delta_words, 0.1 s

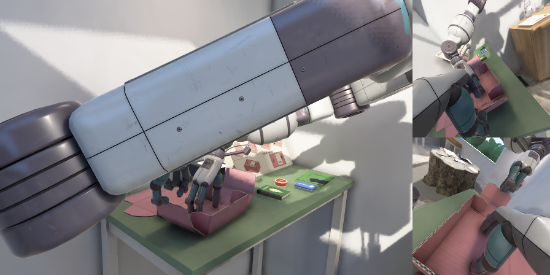R 14 445 985, 0 100 0, -58 0 -81, 80, tips 22 7 153, 30 110 154, 6 107 154. L -82 352 824, 4 100 6, -61 8 -79, 21, tips 24 -28 133, 25 -85 135, 9 -54 92. Base. Camera 1267, 1 21 98, 100 -3 0

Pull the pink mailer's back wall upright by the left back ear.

R right 3 down 18 away 2 tipaway 2 tipright 1 open 2t499499500i500499500m500503501 L left 18 up 26 away 20 tipnear 1 close 2t500497500i500500500m500500501 B500500500
